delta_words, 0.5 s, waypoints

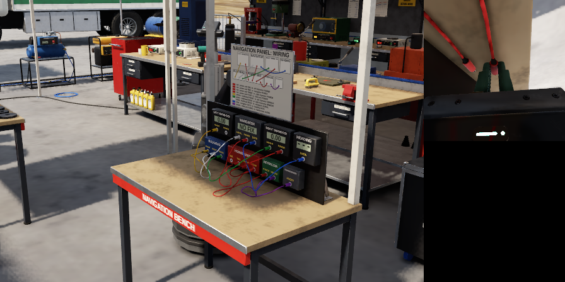R 254 845 2485, 20 87 -46, 91 0 41, 12. Base. Camera 878, 0 28 96, 100 0 0

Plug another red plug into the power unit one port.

R right 9 up 200 away 36 tipnear 6 tipright 3 close 12 B500500500
